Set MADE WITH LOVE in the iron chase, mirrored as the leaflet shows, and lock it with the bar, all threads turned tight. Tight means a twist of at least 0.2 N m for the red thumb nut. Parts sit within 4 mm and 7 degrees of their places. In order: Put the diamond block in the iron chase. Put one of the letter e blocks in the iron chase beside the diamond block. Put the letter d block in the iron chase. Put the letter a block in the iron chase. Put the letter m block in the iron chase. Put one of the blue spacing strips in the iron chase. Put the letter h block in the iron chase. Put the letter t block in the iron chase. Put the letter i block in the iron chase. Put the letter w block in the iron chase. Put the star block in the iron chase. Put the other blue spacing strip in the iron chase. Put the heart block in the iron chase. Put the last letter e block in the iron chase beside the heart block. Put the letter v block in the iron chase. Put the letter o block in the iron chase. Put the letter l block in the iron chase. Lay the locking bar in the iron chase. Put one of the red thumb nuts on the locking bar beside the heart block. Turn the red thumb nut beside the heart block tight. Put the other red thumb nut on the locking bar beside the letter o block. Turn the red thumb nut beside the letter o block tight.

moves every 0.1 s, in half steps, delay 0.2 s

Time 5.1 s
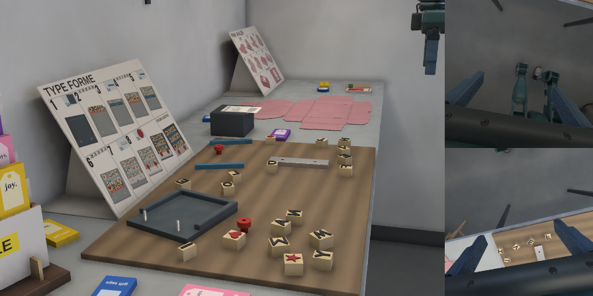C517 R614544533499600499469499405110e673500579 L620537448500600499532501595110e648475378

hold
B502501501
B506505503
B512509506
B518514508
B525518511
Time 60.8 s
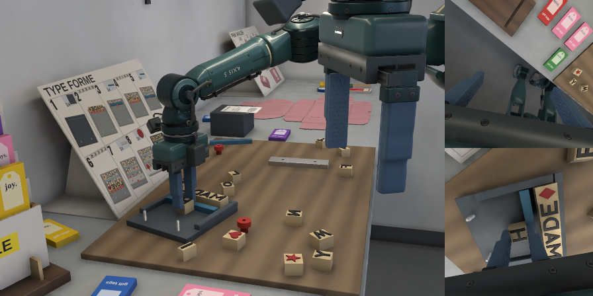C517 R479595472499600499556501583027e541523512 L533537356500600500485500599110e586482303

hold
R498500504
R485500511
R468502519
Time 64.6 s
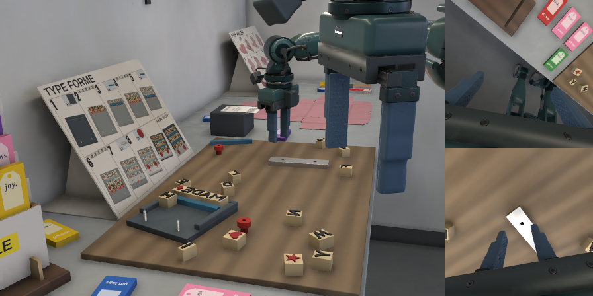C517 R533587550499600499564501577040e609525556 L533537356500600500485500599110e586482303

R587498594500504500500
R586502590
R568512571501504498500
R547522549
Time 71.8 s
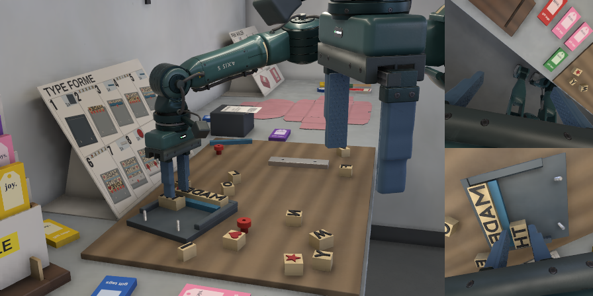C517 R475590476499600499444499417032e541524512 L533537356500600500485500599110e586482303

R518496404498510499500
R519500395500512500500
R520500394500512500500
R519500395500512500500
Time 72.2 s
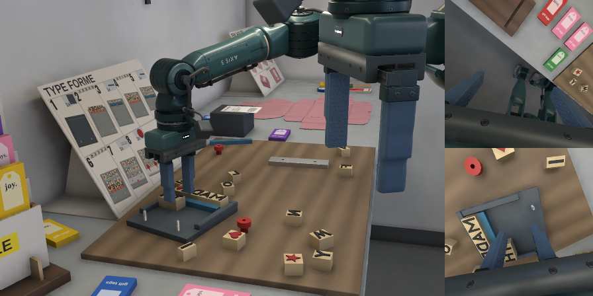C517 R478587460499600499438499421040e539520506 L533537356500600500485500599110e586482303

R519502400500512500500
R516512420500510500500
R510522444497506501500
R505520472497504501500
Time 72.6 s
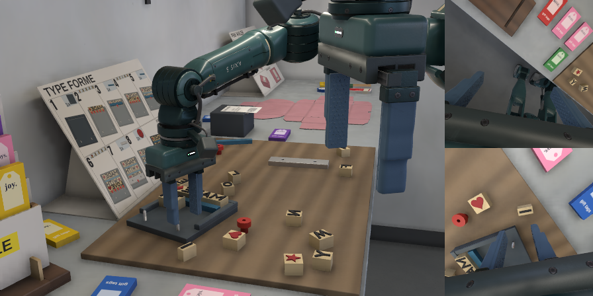C517 R483587438499600500431499427040e535520493 L533537356500600500485500599110e586482303

hold
R500500500500500500500
hold
R501502498
R502516496
R503532497
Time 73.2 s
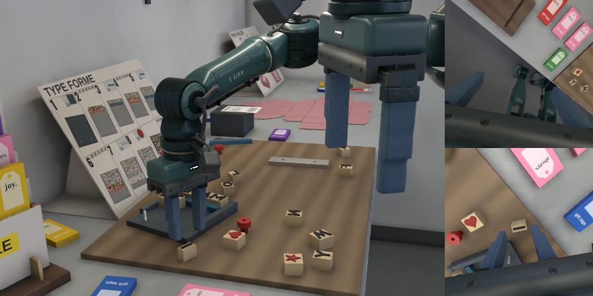C517 R484590433499600499430499429040e534522488 L533537356500600500485500599110e586482303

R503536499
R503530499
R500518500
R500510500500500500478
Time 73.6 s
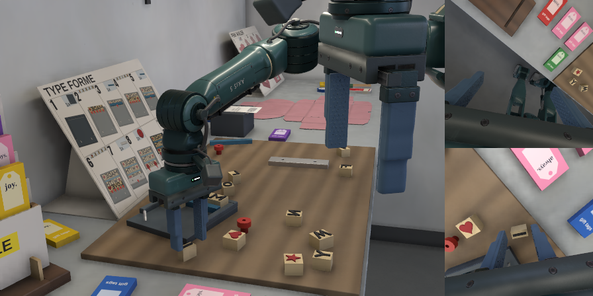C517 R484596432499600499430499429040e534525487 L533537356500600500485500599110e586482303

hold
hold
hold
hold
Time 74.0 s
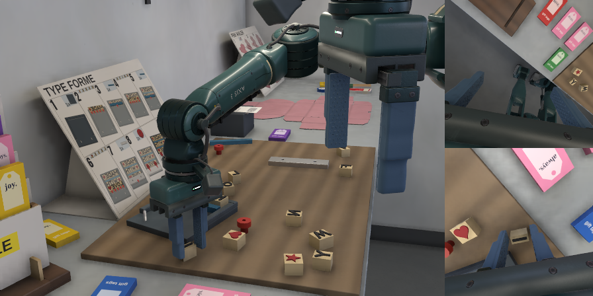C517 R484598432499600499430499429031e534527487 L533537356500600500485500599110e586482303

hold
R500496500
R500474500
R498452504
R496442526500496500500
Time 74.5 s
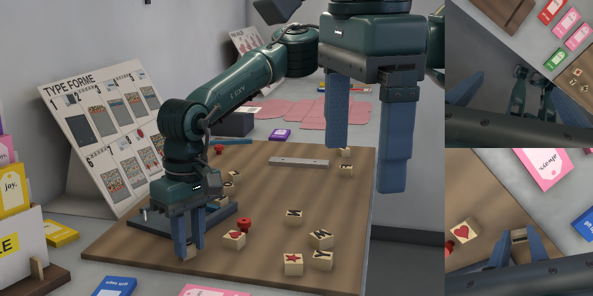C517 R484598432499600499430499429027e534526487 L533537356500600500485500599110e586482303

R494446558500492500500
R490466593500488500500
R488486618501486498500
R486498628501484498500
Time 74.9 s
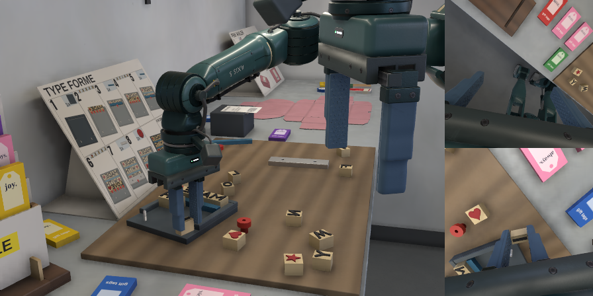C517 R484587438498600499432498427027e535520493 L533537356500600500485500599110e586482303

R488502625500484500500e527498572
R491510602500486500500e522498552
R493518569500490500500e513508531
R497516533
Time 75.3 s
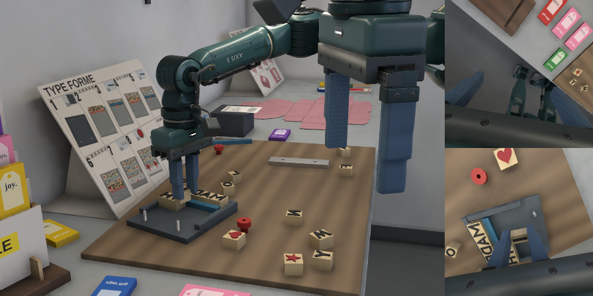C517 R481586464499600499440498420027e540520510 L533537356500600500485500599110e586482303

hold
hold
hold
hold
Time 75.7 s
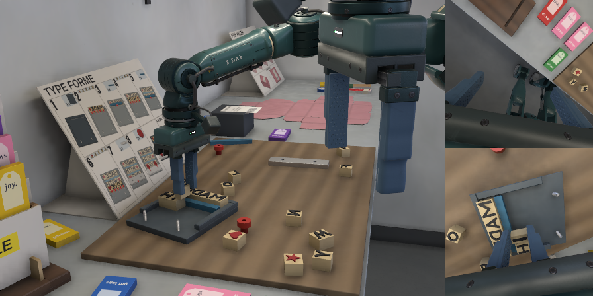C517 R480588473499600499444498417027e542521514 L533537356500600500485500599110e586482303

R500508500
R502518501
R502528501
R499532502
R498526504
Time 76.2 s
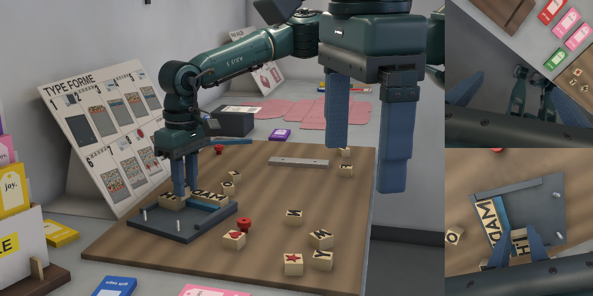C517 R480590473499600499444498417027e542521514 L533537356500600500485500599110e586482303

R498514504
R499506502
R499504502
hold
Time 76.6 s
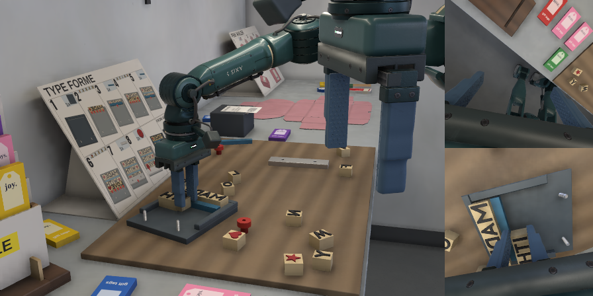C517 R480595474499600499444498417027e542524514 L533537356500600500485500599110e586482303

R499502502
R499502502502500501500
hold
hold
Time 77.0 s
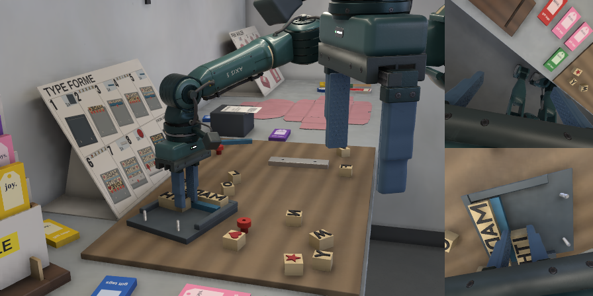C517 R480595474498600499444498417027e542524514 L533537356500600500485500599110e586482303

R499502502500500500510
R499502502500500500505
hold
hold
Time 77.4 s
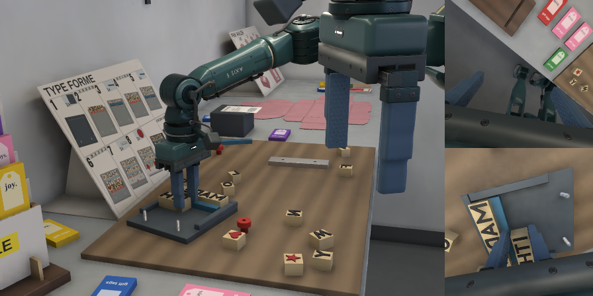C517 R480596474498600499444498417035e542524514 L533537356500600500485500599110e586482303

R500496500
R500474500
R503454497500504500500
R523456486500522500500
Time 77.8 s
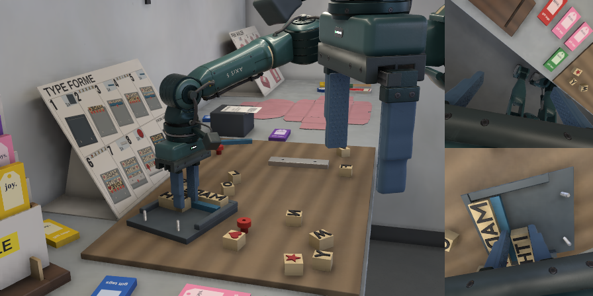C517 R480595474498600500444499417032e542524514 L533537356500600500485500599110e586482303

R546470473500546500508
R568486461500568500500
R584494452499584502500e515476521
R590498448499592502500e513476516
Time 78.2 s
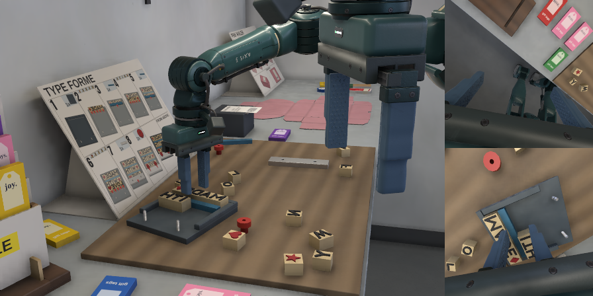C517 R486587470498600500426498432038e544519517 L533537356500600500485500599110e586482303

R595498448500596500500e508478507
R596500444498596499500e504482502
R596500444497596501500e500486496
R598500445498598499500e496486490
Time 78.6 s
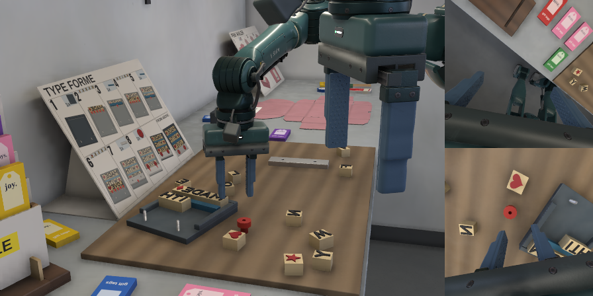C517 R506587459498600501400498493040e547515521 L533537356500600500485500599110e586482303

R593498447496596498500e492484482
R591498447496594498500
R582508454498582499500
R563520463498564499500
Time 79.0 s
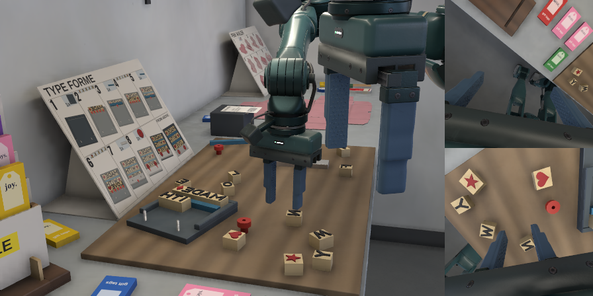C517 R527587448498600500420499560040e546511518 L533537356500600500485500599110e586482303

R540522477498542499500
R516510492498518499500
hold
hold
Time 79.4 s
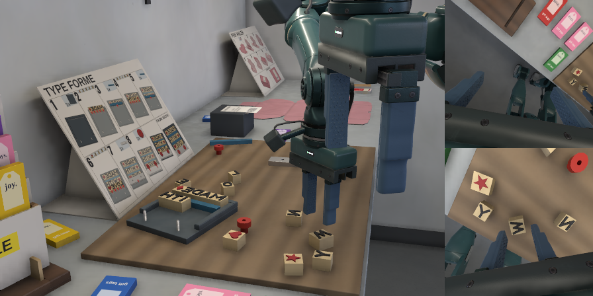C517 R539590441498600500450499587040e543511513 L533537356500600500485500599110e586482303

R500504500
R501520498
R503538497
R503540499
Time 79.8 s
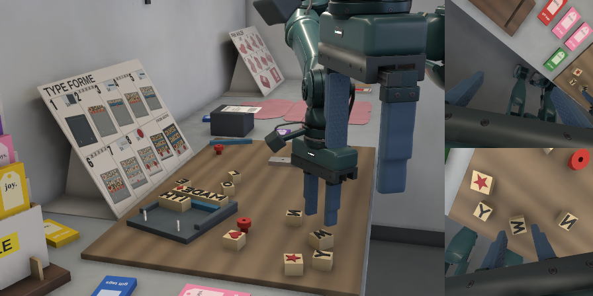C517 R539591441499600499451500587040e543512513 L533537356500600500485500599110e586482303

R502532501
R500520500
R501510498500502500478
hold
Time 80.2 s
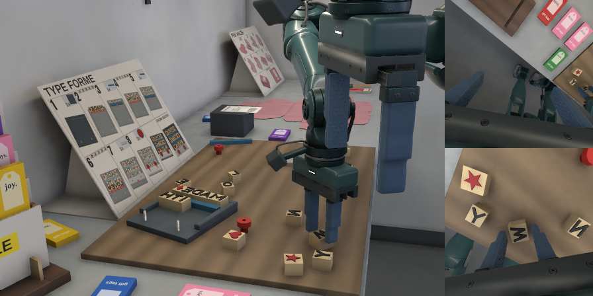C517 R540599441499600500451500587040e541516512 L533537356500600500485500599110e586482303

hold
hold
hold
hold
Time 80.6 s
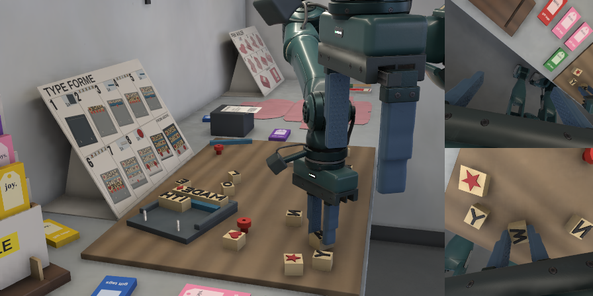C517 R540599441499600500452500587027e541517511 L533537356500600500485500599110e586482303

R500496500
R499476502
R495452502500496500500e509464510
R478442512500476500500
R455446525501454498500
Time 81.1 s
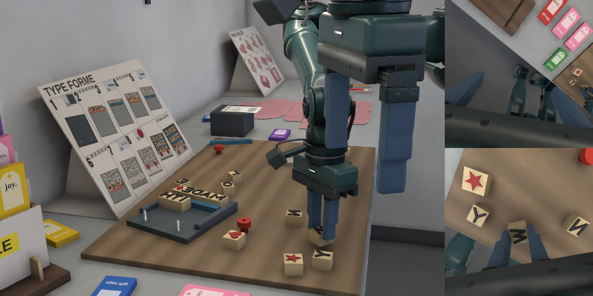C517 R540596441499600499451500587027e541516512 L533537356500600500485500599110e586482303

R433466537501432498500
R419482545502416501500
R411492548502408501500
R410498550502406501500
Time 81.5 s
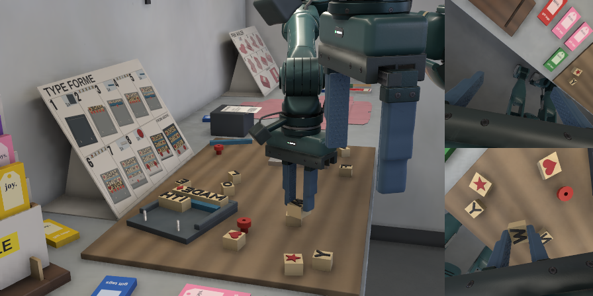C517 R529586447499600499421500562027e545510517 L533537356500600500485500599110e586482303

R410502550500404500500
R409502549500402500500
R409502549501402503500
R409502549501402503500e490510487
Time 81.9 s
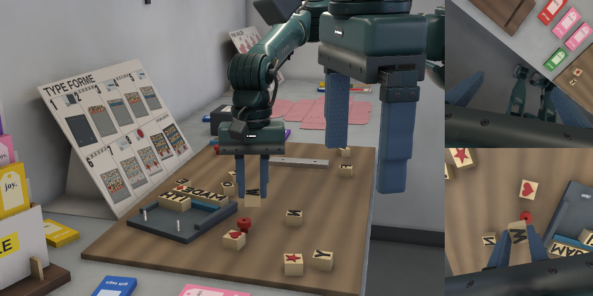C517 R509585457500600499400500497027e547514521 L533537356500600500485500599110e586482303

R409502549502404501500
R422508543502416501500
R441518534502434501500
R465518518502460501500
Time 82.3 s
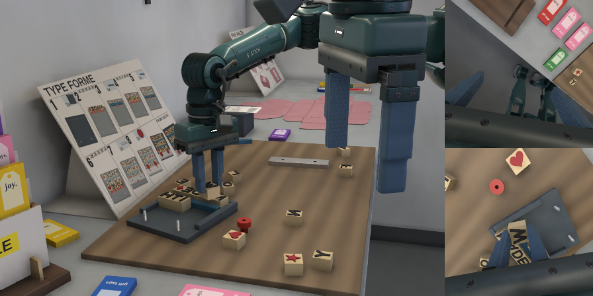C517 R489586468499600499425499433027e545517518 L533537356500600500485500599110e586482303

R487508505
R498502499499496502500
hold
R500500500
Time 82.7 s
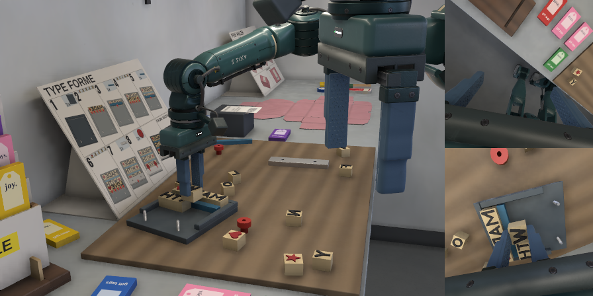C517 R483588471499600500444499417027e543520515 L533537356500600500485500599110e586482303

hold
R500506500
R503514499
R503524499
R500530500
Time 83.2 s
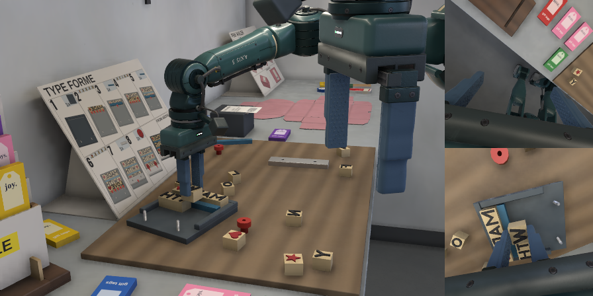C517 R483589471499600499444499417027e543520516 L533537356500600500485500599110e586482303

R499528502
R498518504
R498508506
hold
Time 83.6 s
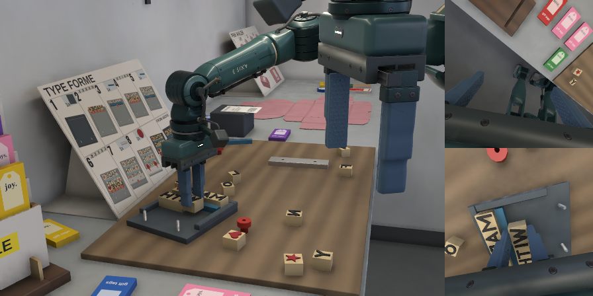C517 R483594471499600499444499417027e543523515 L533537356500600500485500599110e586482303

hold
R500502500500500500510
R500502500500500500505
hold
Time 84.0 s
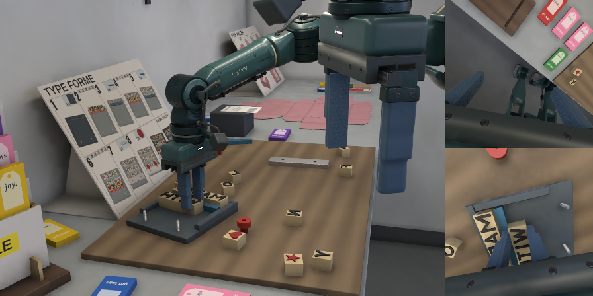C517 R483595472499600499444499417027e543524515 L533537356500600500485500599110e586482303

hold
R500498500
R500482500
R500460500
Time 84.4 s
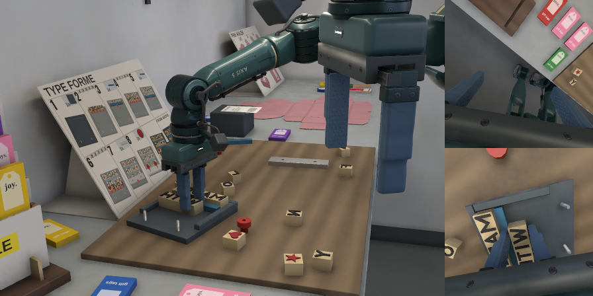C517 R483596472499600499444499417032e543524515 L533537356500600500485500599110e586482303

R512454486500508500500
R527466466500520500503
R547482439500534500500
R566492419500548500500e495480487
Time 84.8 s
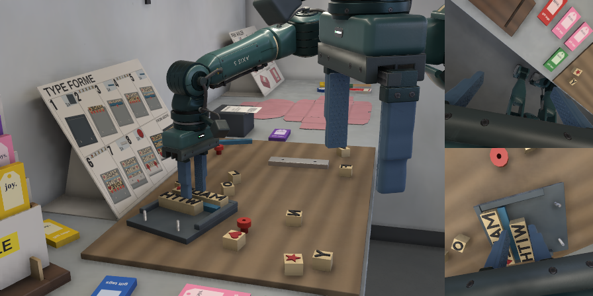C517 R485588470499600499441499420032e543521516 L533537356500600500485500599110e586482303

R577498408500554500500e491478479
R578498405497556501500
R578500405498556499500
R575498406498558499500
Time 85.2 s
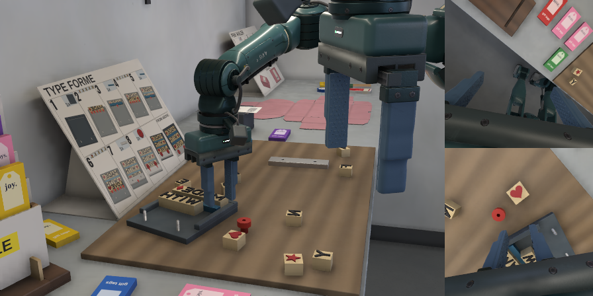C517 R499587453498600500417499445035e542516514 L533537356500600500485500599110e586482303

R575498406498558499500
R577500406498556499500
R567510421498548499500
R548520442498536499500e486502449
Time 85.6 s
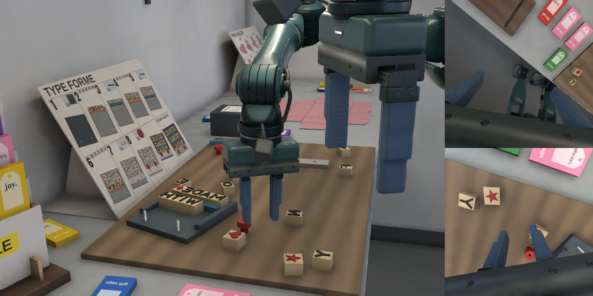C517 R516587432498600499401498483035e539514504 L533537356500600500485500599110e586482303

R526520468498520499500e492502467
R512510487500508500500
hold
hold
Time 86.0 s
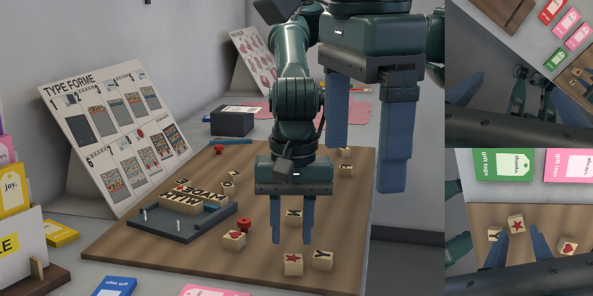C517 R525590422498600499400499506035e536514494 L533537356500600500485500599110e586482303

R500520500
R502538501
R502542501
R500530500
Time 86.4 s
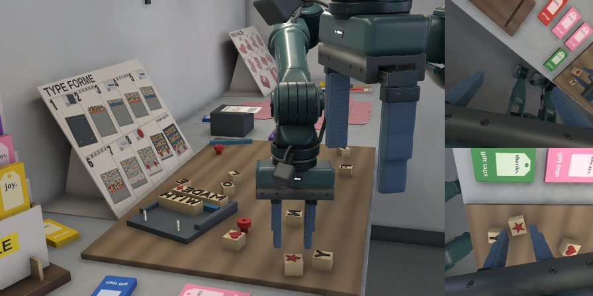C517 R525593422498600499400499506035e536515493 L533537356500600500485500599110e586482303

R502520501
R500510500500500500483
hold
hold
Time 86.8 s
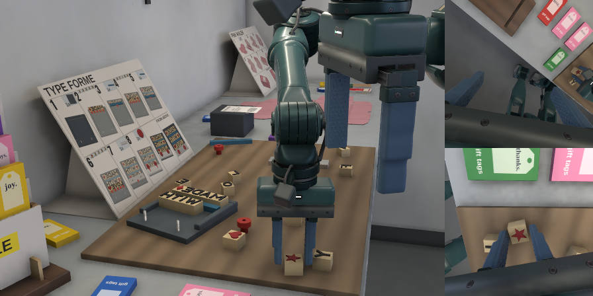C517 R525599422499600499400499506035e535519492 L533537356500600500485500599110e586482303

hold
R500496500
R500474500
R497452503500498500500
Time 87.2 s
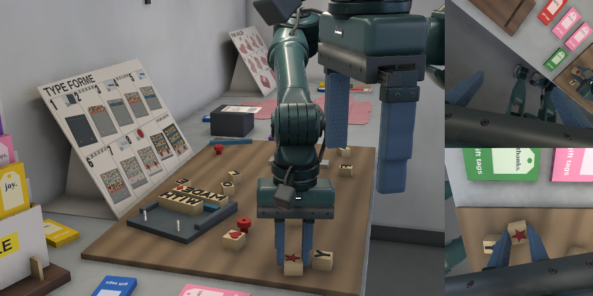C517 R525599422499600499400499506027e535519492 L533537356500600500485500599110e586482303

R485442520500488500500
R471446538501476498500
R453464561501462498500
R440482577500450500500
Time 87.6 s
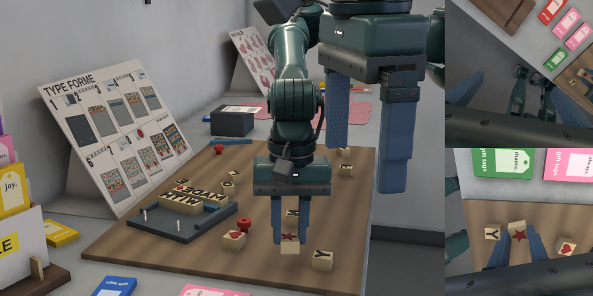C517 R523589424498600499400498500027e536515495 L533537356500600500485500599110e586482303

R433494585500444500500
R432498587502444501500
R435502586502444501500
R435502584502444501500
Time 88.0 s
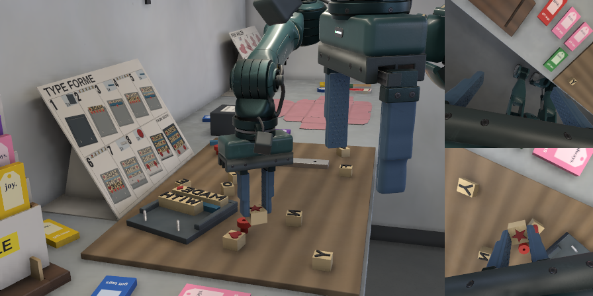C517 R510585441499600498407499464027e540514507 L533537356500600500485500599110e586482303

R433502585502444501500
R436502582502444501500
R449512566500456500500
R465520544500470500500
